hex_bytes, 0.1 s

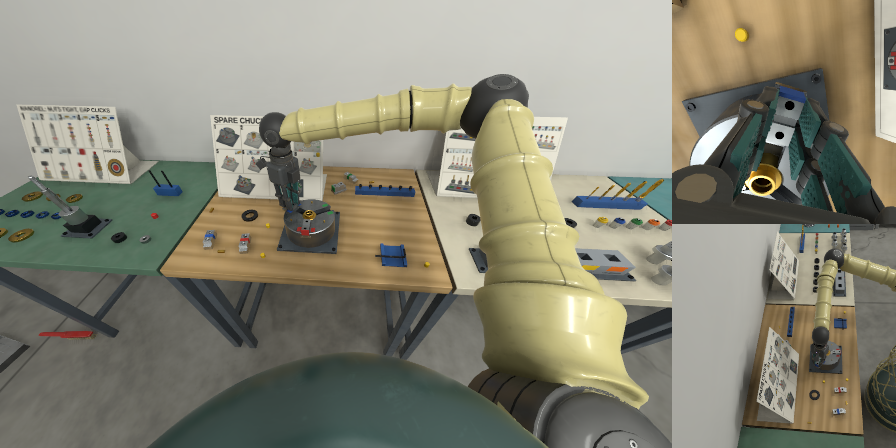R -154 468 577, -1 100 0, 55 0 83, 22. Base. Head -15 45. Camera 1425, 0 71 71, 100 0 0

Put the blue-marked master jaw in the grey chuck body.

7E37FD7F3800800800E89800800800800800
